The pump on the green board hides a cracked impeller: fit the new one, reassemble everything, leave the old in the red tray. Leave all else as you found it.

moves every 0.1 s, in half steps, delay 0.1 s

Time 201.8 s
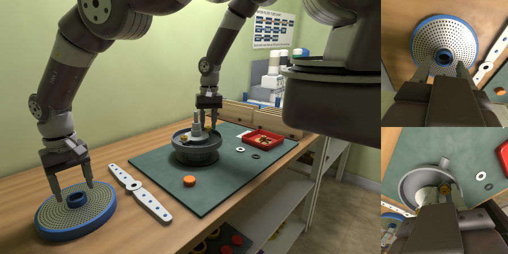C521 R515576438497600497595504531033e553463417 L421586361500600500574500567064e472486342

R504498498503380503500
R504498498504380504500
R503498500504382504500
R503498500504380501500
R503498500504380501500
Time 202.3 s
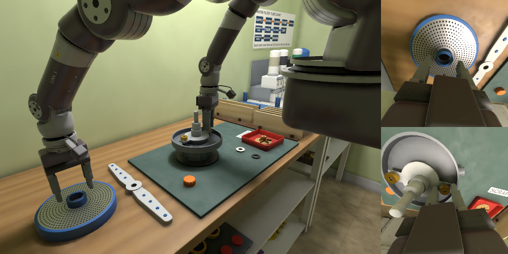C521 R515576438497600498519503598033e553463417 L421586361500600500574500567064e472486342

R503498500503380503500
R503498500503380503500
R503498500503382503500
R503498500503382503500
R503498500503380503500
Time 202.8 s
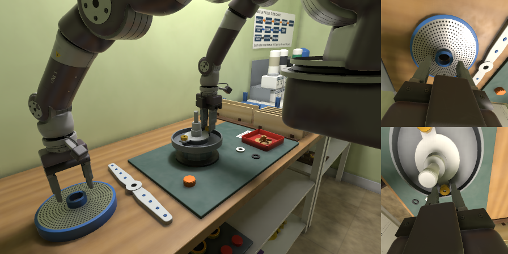C521 R515576438498600497423500564033e553464416 L421586361500600500574500567064e472486342

R503498500503388503482
R503498500503428503500
hold
hold
hold
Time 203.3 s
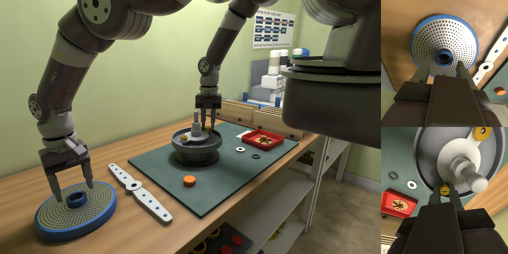C521 R515576438498600497401498515025e553464416 L421586361500600500574500567064e472486342

hold
R503498500499534501500
R503498500497570500500
R503498500499586499500
R503498500499586499500
R503498500497588497500
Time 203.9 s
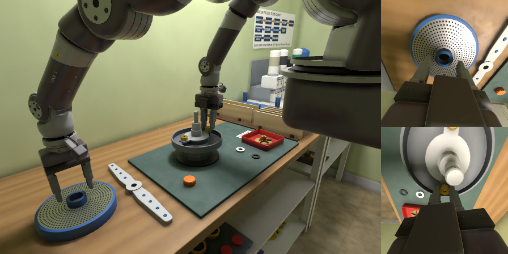C521 R515576438497600498424499565025e553463416 L421586361500600500574500567064e472486342

R503498500497588497500
R503498500496588499500
R503498500496588499500
R503498500496588499500
R503498500496586499500
